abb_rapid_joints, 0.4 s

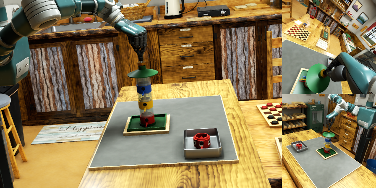R joints 120 27 -107 102 -105 78 -88, 579 -17 303, 7 4 -100, 97 -25 6, 0, tips 13 46 123, 17 51 125, 6 45 63, -10 43 56, -22 41 51. Torso joints 731. Base. Camera 790 -1610 644, -13 95 -30, 99 11 -10
MoveAbsJ [119.8,27.3,-106.5,102.2,-105.3,78.3,-87.8], vmax, fine, tool0;
g_MoveTo 0.0;
Set_thumb [12.8,45.9,122.8];
Set_index [16.7,51.3,124.8];
Set_middle [6.5,44.9,62.6];
Set_ring [-10.3,43.3,55.9];
Set_little [-22.1,41.3,51.1];
Set_torso [731.0];
Set_base [0.0,0.0,0.0];

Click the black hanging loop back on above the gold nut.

MoveAbsJ [118.6,27.1,-107.4,102.6,-106.0,77.8,-87.2], vmax, fine, tool0;
Set_thumb [18.0,64.1,114.4];
Set_index [20.8,31.8,115.5];
Set_middle [6.4,44.8,63.3];
Set_ring [-10.4,43.4,55.4];
Set_little [-21.5,41.4,51.6];
Set_torso [729.9];
Set_base [0.1,0.1,0.0];
